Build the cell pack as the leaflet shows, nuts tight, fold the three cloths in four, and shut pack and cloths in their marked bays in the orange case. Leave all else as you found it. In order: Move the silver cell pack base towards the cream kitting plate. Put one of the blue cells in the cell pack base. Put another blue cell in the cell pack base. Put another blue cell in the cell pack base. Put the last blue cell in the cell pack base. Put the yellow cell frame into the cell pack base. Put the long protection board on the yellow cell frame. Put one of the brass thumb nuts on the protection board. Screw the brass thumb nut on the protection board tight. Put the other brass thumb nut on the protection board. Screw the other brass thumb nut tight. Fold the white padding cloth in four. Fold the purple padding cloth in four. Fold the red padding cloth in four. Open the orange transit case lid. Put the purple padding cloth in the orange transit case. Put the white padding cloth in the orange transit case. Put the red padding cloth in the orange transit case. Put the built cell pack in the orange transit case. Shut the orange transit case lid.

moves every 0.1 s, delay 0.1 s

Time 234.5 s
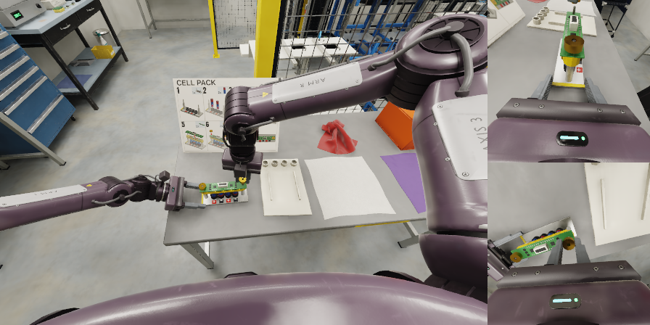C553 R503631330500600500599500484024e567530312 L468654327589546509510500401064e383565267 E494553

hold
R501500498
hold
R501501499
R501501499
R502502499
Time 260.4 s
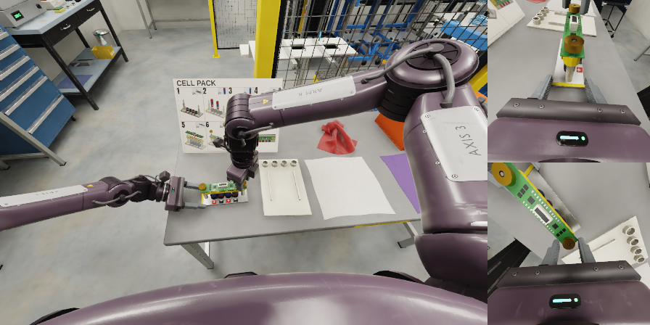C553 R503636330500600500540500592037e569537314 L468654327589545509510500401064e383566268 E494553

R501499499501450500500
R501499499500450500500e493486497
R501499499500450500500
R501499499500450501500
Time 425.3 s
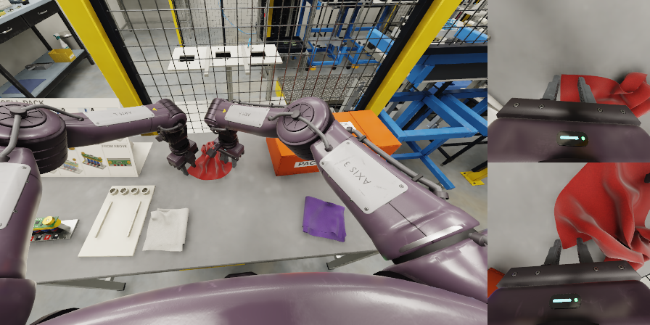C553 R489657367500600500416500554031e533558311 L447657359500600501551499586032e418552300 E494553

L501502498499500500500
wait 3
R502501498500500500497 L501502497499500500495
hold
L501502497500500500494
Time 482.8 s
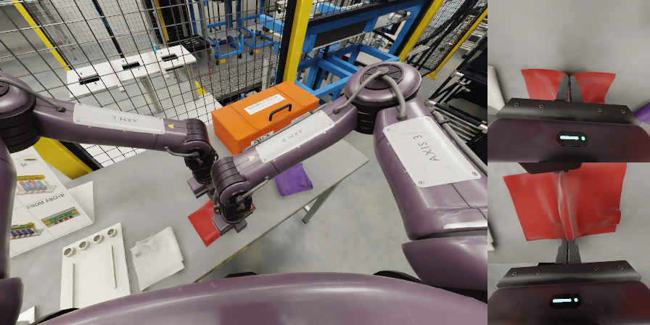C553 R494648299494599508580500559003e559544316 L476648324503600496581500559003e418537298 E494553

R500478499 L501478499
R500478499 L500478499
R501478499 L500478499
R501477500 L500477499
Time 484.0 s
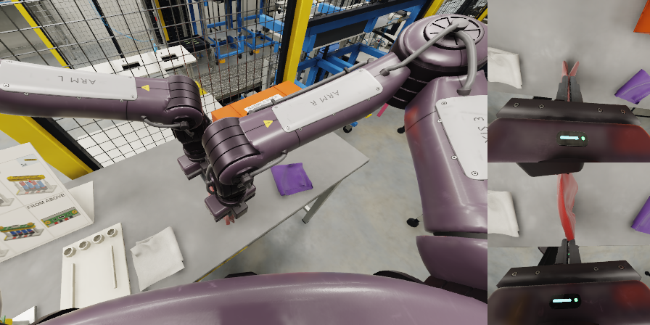C553 R494623300494599508580500559003e564530313 L476623324503600496581500559003e415523292 E494553

hold
hold
hold
hold
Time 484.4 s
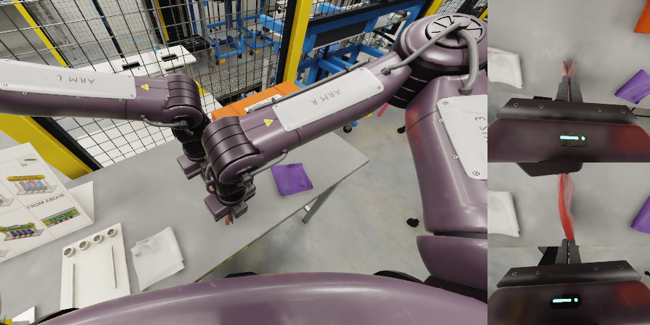C553 R494622300494599508581500559003e565530312 L476622324503600496581500559003e415523292 E494553

hold
hold
hold
hold
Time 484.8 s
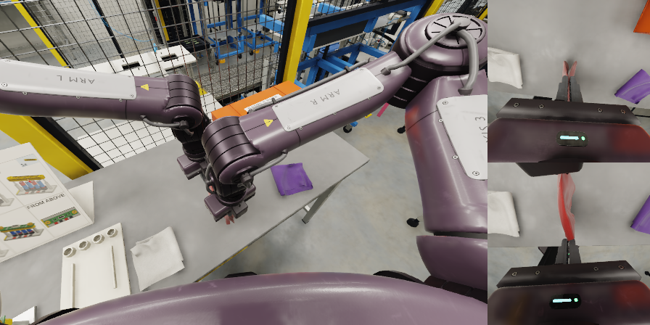C553 R494623300494599508581500559003e565530312 L476623324503600496581500559003e415523292 E494553

hold
hold
hold
hold
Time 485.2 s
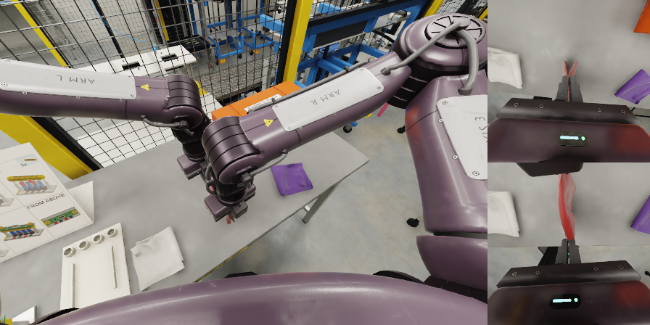C553 R494623300494599508580500559003e565530312 L476623324503600496581500559003e415523292 E494553

hold
hold
R500499500500499500500 L500499499500499500500
R500499502500497500500 L499499499500497500500
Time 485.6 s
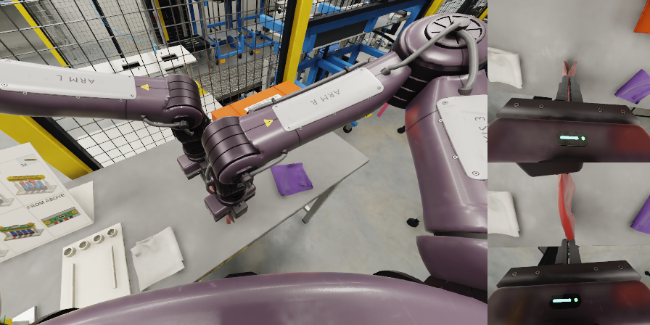C553 R494623300494599508580500559003e565530312 L476623324503600496581500559003e415523292 E494553

R501499505501494500500 L497499499500494500500
R501500507501491500500 L495500499500491500500
R501500508500489500500 L494500499500489500500
R501499509500488500500 L494499499500488500500
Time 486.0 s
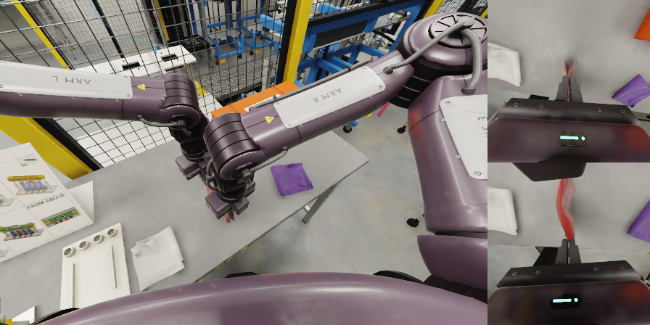C553 R494623303493599508573500568003e566530312 L474623324504600496574500568003e412524291 E494553

R502499510500488500500 L494499500500488501500
R502499510500487500500 L493499500500487501500
R501499509500487500500 L493499500500487500500
R501499509500488500500 L494499499500487500500
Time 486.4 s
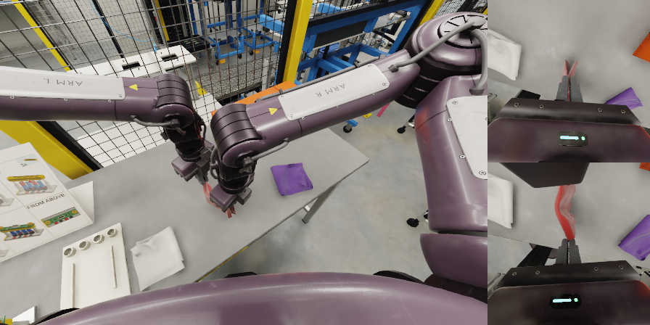C553 R494622307492599506561500579003e569529312 L471622324504600497561500579003e410525290 E494553

R501500510500488500500 L493500499500487500500
R501500510500487500500e503497499 L493500500500488500500
R500499511500487500500e502496499 L494499500500488500500
R500499511501488500500e501497499 L494499500500487500500
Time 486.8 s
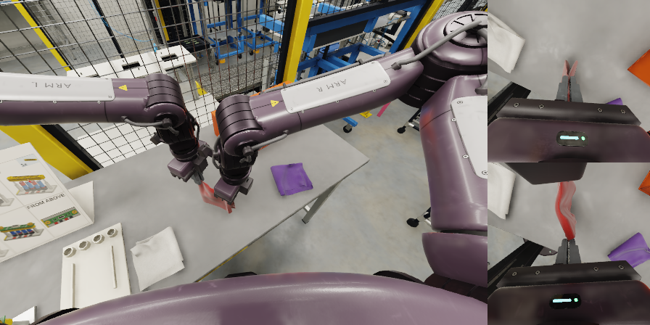C553 R495623311491600504544500590003e570529311 L468623325505600497545500589003e407527289 E494553

R499500511501488500500e500499500 L495500500500487500500
R498500512500487500500e498499500 L496500500500487501500
R497500513500487500500 L496499500500488501500
R497499514500488501500 L496499501501488500500
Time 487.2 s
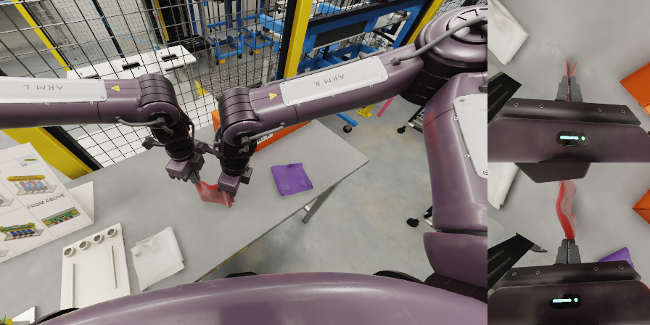C553 R494623317490600503526500597002e570528311 L466623325505600498526500597003e404528288 E494553

R496499514500488501500 L496500500501487500500e497500498
R497500513500487500500 L496500500500487500500
R497500513501487500500 L496499501500487500500
R497499513501488500500 L496500501500487500500
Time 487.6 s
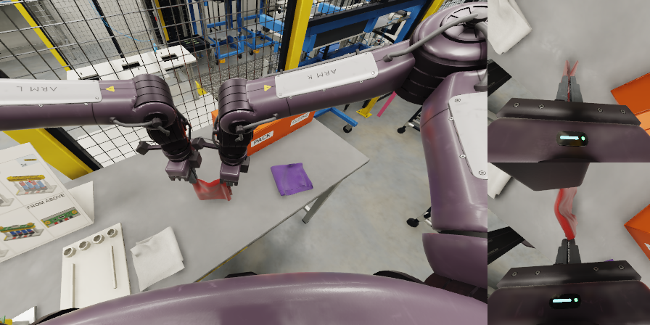C553 R492623324490599500507500600002e568527311 L464623326505600500507500600003e403528286 E494553

R497499513500488500500 L496500500500488500500
R497500513500487500500 L496499500500488500500
R496500513500487500500 L496500500500487500500
R496500513500487500500 L497501500500487500500
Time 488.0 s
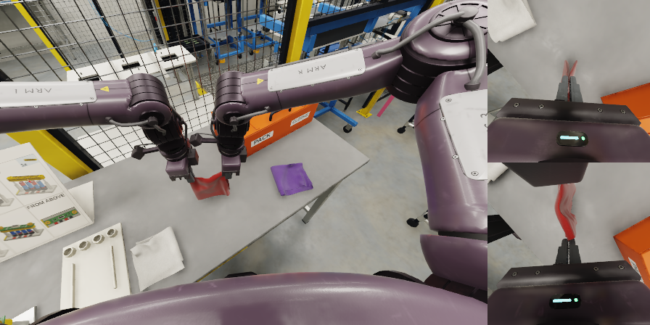C553 R491623330490599498487500599002e565527311 L462623327505600501488500599003e401530285 E494553

R495501514501488500500 L498501501500487500500
R495501514501488500500e485498500 L498501502500488500500
R495502512500487500500e484499500 L498501501500488500500
R494502513500487501500e484501500 L499501501500487500500
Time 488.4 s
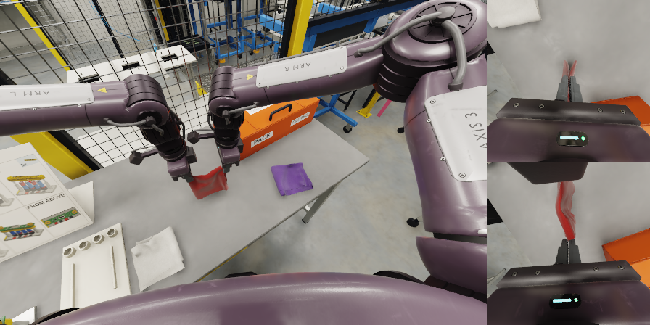C553 R488624337491599497468500595002e559526311 L460624327505600502468500595003e400531285 E494553

R494502512500488501500 L499502501500487501500
R495502512501489500500 L500503501500489501500
R497504508502491500500 L501504499501491501500
R499506504502493501500 L501505498502493501500
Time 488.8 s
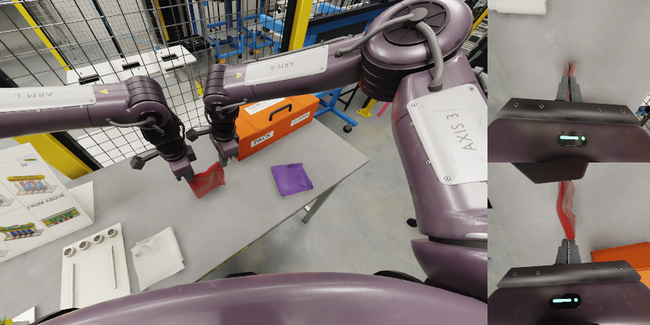C553 R485625343491599495451500587002e553526311 L460625328504600502451500587003e400533286 E494553

R502507498502496502500 L503507495503496501500
R505508493503499502500 L506509491503498501500e504501503
R507508490503500502500 L508509489503499502500e506501505
R509508488502500502500 L509507488503500502500
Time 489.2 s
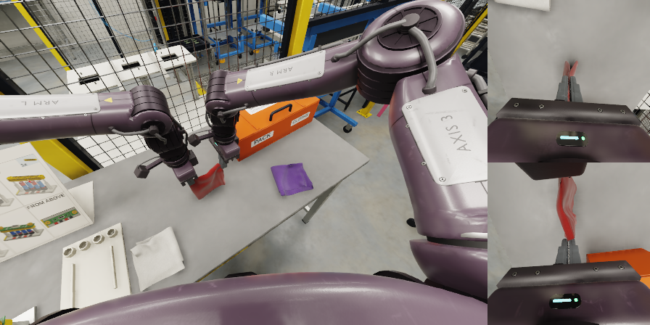C553 R486629342489599498445495584002e556527312 L461629326502600507445495583003e401534286 E494553

R509508487502500502500 L509508487502500502500
R508508487503500502500 L508508487502500502500
R509509487 L508508487502500501500
R509509488502500501500 L508509488502500501500
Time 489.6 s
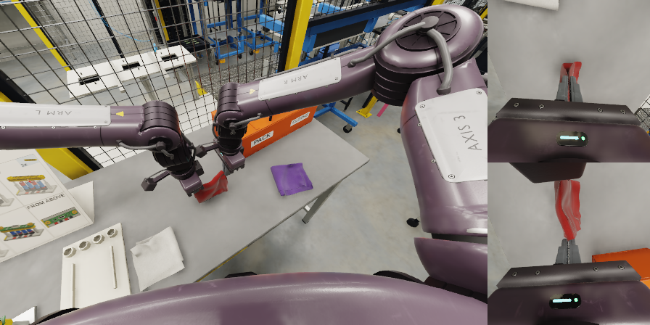C553 R489632338487599502446491583002e561528312 L464632322499599510445491583003e402535288 E494553

R508509488502499502500 L508510488502500502500
R508510488502500502500 L508510488502500502500
R508510488502500501500 L508510488502500501500
R508510488502500501500 L508510488
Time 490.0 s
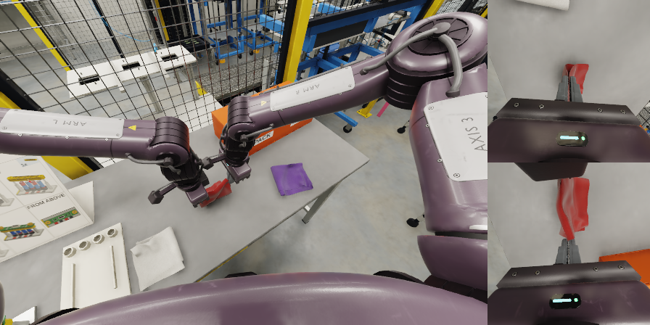C553 R492637333484599504446488583002e566530312 L467637317497599513446488583003e405537291 E494553

R508511488 L508511488501500501500
R508512488501500501500e504505501 L508511488502500501500
R507511489e503505501 L507511489
R507511489501500501500e503506501 L507511489501500500500
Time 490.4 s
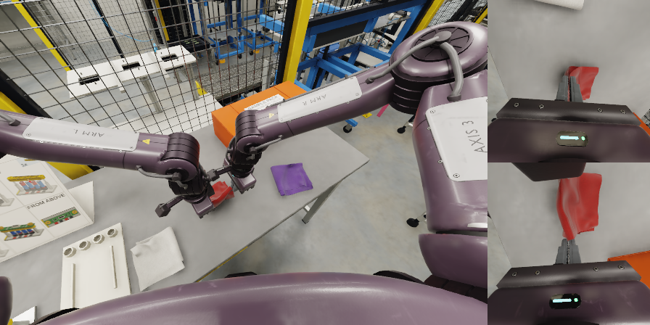C553 R496642328483598506446485583002e569532313 L470642312496599515446485583003e408540294 E494553

R508512489 L507512488501500501500
R507511489501500501500 L507511489
R507511489 L507511489
R507510489501500500500e506512501 L507510489501500500500e511505506
